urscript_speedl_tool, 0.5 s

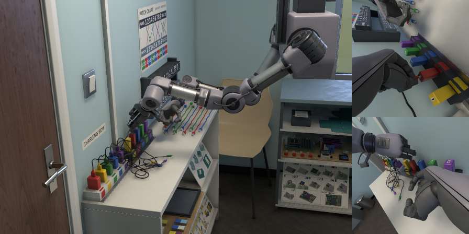R -33 681 1810, 25 48 -84, -97 15 -21, 9, tips 16 29 108, 22 64 110, 5 43 74, -11 40 66, -27 38 59. L -209 663 1725, -69 72 2, -18 -14 -97, 5, tips 21 -40 124, 21 -54 122, 5 -66 125, -11 -33 67, -26 -32 61. Base. Camera 785, -1 34 94, 100 3 0

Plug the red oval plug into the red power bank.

speedl(in_tool([0.000, 0.000, 0.000, 0.00, 0.00, 0.00]), a=5) # right
rq_move(228) # right
set_thumb([0.000, 0.000, 0.000]) # right
set_index([0.000, 0.000, 0.000]) # right
set_middle([0.000, 0.000, 0.000]) # right
set_ring([0.000, 0.000, 0.000]) # right
set_little([0.000, 0.000, 0.000]) # right
speedl(in_tool([0.008, -0.001, 0.008, 0.03, -0.01, -0.03]), a=5) # left
rq_move(255) # left
set_thumb([0.000, 0.000, 0.000]) # left
set_index([0.000, 0.000, 0.000]) # left
set_middle([0.000, 0.000, 0.000]) # left
set_ring([0.000, 0.000, 0.000]) # left
set_little([0.000, 0.000, 0.000]) # left
set_base([0.000, 0.000, 0.000])
